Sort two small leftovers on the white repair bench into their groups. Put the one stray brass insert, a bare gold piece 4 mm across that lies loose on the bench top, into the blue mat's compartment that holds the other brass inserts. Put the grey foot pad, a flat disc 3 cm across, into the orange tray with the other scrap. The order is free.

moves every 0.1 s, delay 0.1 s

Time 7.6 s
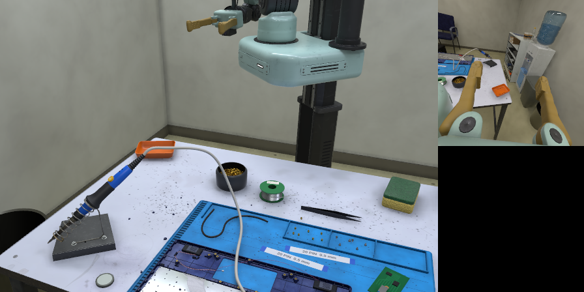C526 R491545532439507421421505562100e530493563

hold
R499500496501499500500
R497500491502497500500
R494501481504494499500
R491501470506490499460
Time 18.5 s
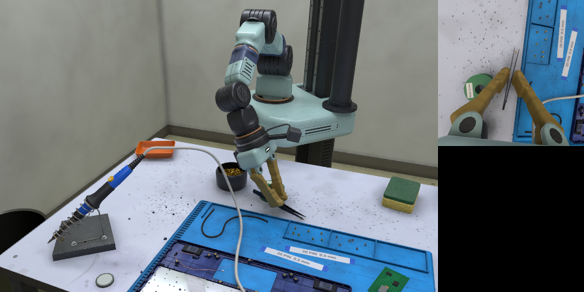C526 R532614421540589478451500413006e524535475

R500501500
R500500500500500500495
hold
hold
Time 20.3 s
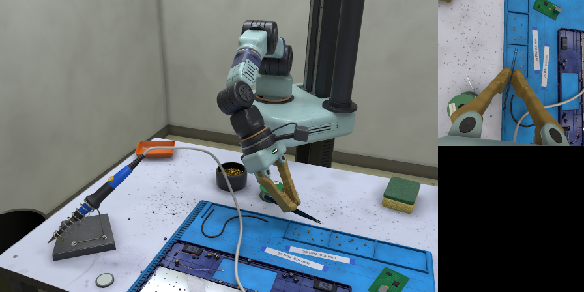C526 R537609408546583469444500417002e524540472

R500507496
hold
hold
R500500500
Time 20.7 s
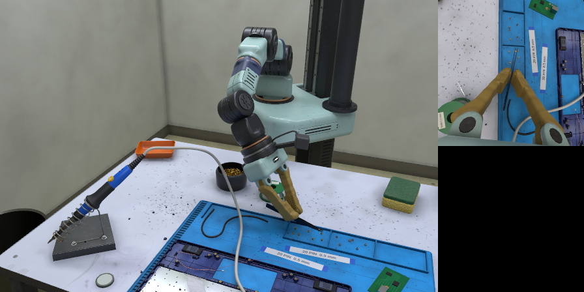C526 R537612406547582467443500418002e524544470

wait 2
R499502501
R498504502
R498506502
R498507501
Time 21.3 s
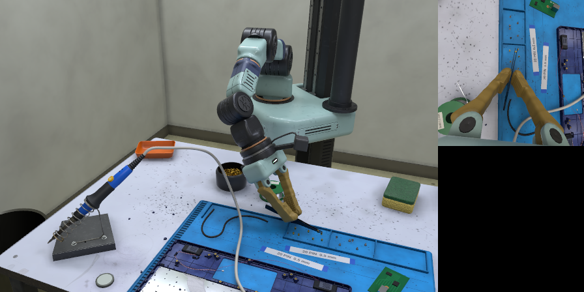C526 R537613406547582467443500418002e524544470

R498507500
R499504500500500500510
R500502500500500500506
hold
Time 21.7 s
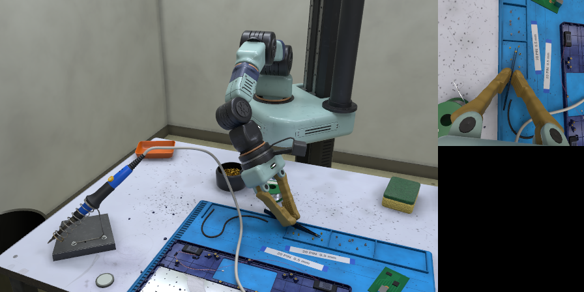C526 R536615406547582467443500418002e523546470

hold
hold
hold
R500499501500500500497
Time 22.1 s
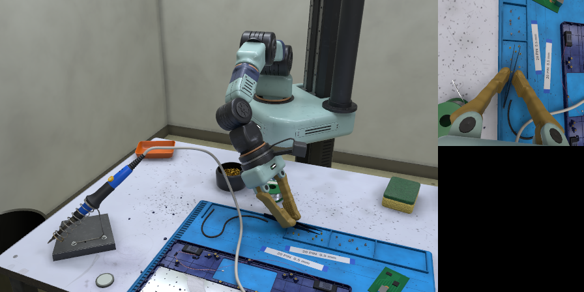C526 R537615406547582467443500418007e523546470

hold
R500500500500500500506
hold
hold
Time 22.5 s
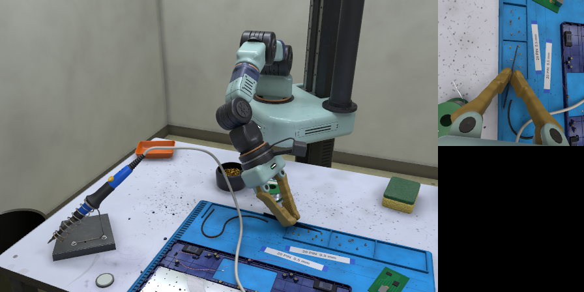C526 R537615406547582467443500418001e523546470

hold
hold
R500500501500500500495
hold
hold
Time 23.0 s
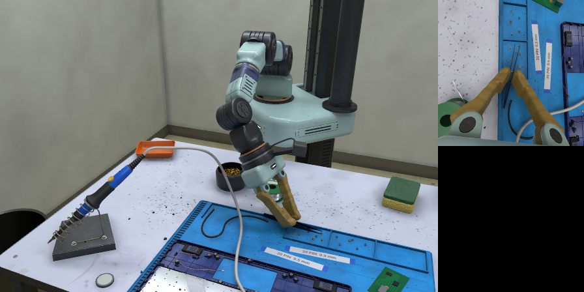C526 R537615406547582467443500418006e523546470

hold
hold
hold
hold
